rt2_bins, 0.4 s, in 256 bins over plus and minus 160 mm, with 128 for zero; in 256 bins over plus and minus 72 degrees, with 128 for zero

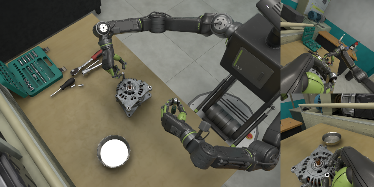R 480 -398 903, -33 61 -72, 88 48 1, 14, tips 17 27 106, 18 68 107, 6 44 74, -10 41 65, -22 39 59. L 492 -68 1102, -72 -60 -35, -64 77 -1, 7, tips 15 -35 124, 24 -58 125, 7 -57 126, -10 -43 56, -22 -42 51. Camera 855 181 1968, -30 -37 -88, -76 65 -1

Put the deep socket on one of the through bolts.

0 128 129 172 128 128 128 217 128 128 128 128 128 128 128 128 128 128 127 129 128 128 128 128 128 128 128 128 128 255 128 128 128 128 128 128 128 128 128 128 128 128 128 128 128
